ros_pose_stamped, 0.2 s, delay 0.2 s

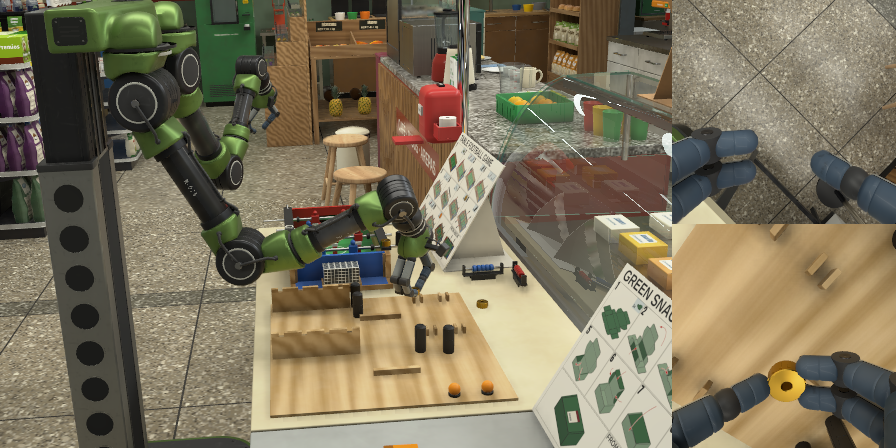R 613 -247 865, -4 -5 -100, -67 -74 6, 17, tips 0 -17 129, 12 16 130, -12 16 130. L 278 713 1049, -22 26 -94, 76 65 0, 35, tips 0 27 129, 12 -26 130, -12 -26 130. Base. Camera 340 -1879 1559, 6 95 -31, 100 -8 -4
right_pose: {position: {x: 0.6125, y: -0.2469, z: 0.8647}, orientation: {x: 0.932, y: -0.361, z: -0.008, w: 0.031}}
right_gripper: {position: 0.0167}
right_thumb: {thumb_x: 0.0000, thumb_y: -0.0174, thumb_z: 0.1287}
right_index: {index_x: 0.0115, index_y: 0.0165, index_z: 0.1298}
right_middle: {middle_x: -0.0115, middle_y: 0.0162, middle_z: 0.1301}
left_pose: {position: {x: 0.2781, y: 0.7135, z: 1.0485}, orientation: {x: -0.414, y: -0.894, z: -0.073, w: 0.158}}
left_gripper: {position: 0.0353}
left_thumb: {thumb_x: 0.0000, thumb_y: 0.0267, thumb_z: 0.1291}
left_index: {index_x: 0.0115, index_y: -0.0256, index_z: 0.1303}
left_middle: {middle_x: -0.0115, middle_y: -0.0259, middle_z: 0.1302}
base: {forward: 0.0000, left: 0.0000, turn_left: 0.000}

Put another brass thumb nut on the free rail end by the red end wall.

right_pose: {position: {x: 0.5633, y: -0.1267, z: 0.8838}, orientation: {x: 0.955, y: -0.294, z: -0.009, w: 0.030}}
right_gripper: {position: 0.0020}
right_thumb: {thumb_x: 0.0000, thumb_y: -0.0128, thumb_z: 0.1268}
right_index: {index_x: 0.0115, index_y: 0.0118, index_z: 0.1278}
right_middle: {middle_x: -0.0115, middle_y: 0.0116, middle_z: 0.1281}
left_pose: {position: {x: 0.2780, y: 0.7138, z: 1.0483}, orientation: {x: -0.414, y: -0.894, z: -0.073, w: 0.157}}
left_gripper: {position: 0.0351}
left_index: {index_x: 0.0115, index_y: -0.0257, index_z: 0.1302}
base: {forward: -0.0001, left: 0.0000, turn_left: 0.000}
